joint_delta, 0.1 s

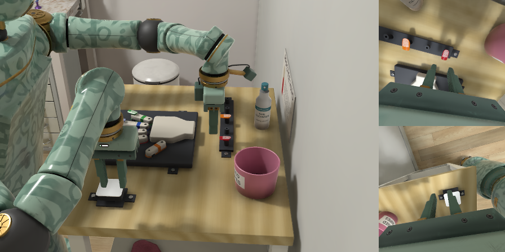R joints 105 51 -66 131 -129 136 121, 424 -198 102, 1 1 -100, -100 0 -1, 27. L joints 103 12 -70 73 129 -134 -70, 615 59 68, 0 0 -100, 3 -100 0, 28. Torso joints 149. Base. Camera 638 -901 725, -7 82 -57, 100 7 -2

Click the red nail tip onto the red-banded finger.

R499500500500501499500500 L498451532388441503417500 B500500500
